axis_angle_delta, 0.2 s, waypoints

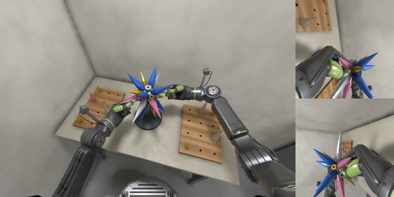R 512 -68 948, -28 94 19, 75 34 -57, 11, tips 15 28 124, 16 64 125, 6 44 64, -10 42 56, -22 42 51. L 457 65 947, 52 -84 17, -71 -32 62, 11, tips 15 -28 124, 15 -64 125, 6 -44 64, -9 -40 57, -21 -40 52. Base. Head 0 52. Camera 99 0 1417, 61 0 -79, 0 -100 0

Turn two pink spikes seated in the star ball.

right position: -0.1 0.0 0.1; rotation: 0.25 0.47 0.85 0.1; gripper: 0.0; thumb: 0.3 2.0 -0.6; index: 0.3 -1.9 -0.6; middle: 0.0 -0.1 0.0; ring: 0.0 0.0 0.0; little: 0.0 0.0 0.0
left position: -0.2 -0.2 -0.1; rotation: -0.31 0.51 -0.81 0.3; gripper: 0.0; thumb: 0.1 -1.7 -0.5; index: 0.3 2.1 -0.7; middle: 0.0 -0.1 -0.1; ring: -0.1 0.1 0.1; little: 0.0 0.0 0.0
base: 0.0 0.0 0.0
head: 0.0 0.1
